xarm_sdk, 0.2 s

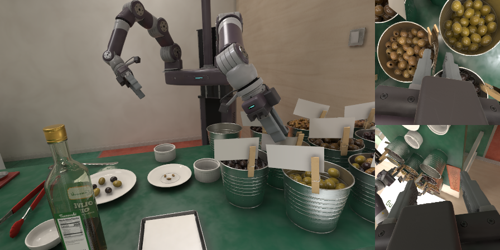R 456 -45 270, -3 73 -68, -61 -55 -57, 72. L 517 565 184, -20 49 -85, 98 8 -19, 22. Camera 1052 690 376, -75 -60 -29, -61 79 -7
right.set_servo_cartesian([456.5, -45.0, 269.8, -140.2, 27.3, -26.8])
right.set_gripper_position(656)
left.set_servo_cartesian([517.1, 564.6, 184.2, -167.6, -29.7, 88.2])
left.set_gripper_position(202)

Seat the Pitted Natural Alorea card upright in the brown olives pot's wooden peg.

right.set_servo_cartesian([456.4, -45.2, 269.9, -140.1, 27.3, -26.8])
left.set_servo_cartesian([515.2, 565.2, 175.7, -167.7, -29.7, 88.3])
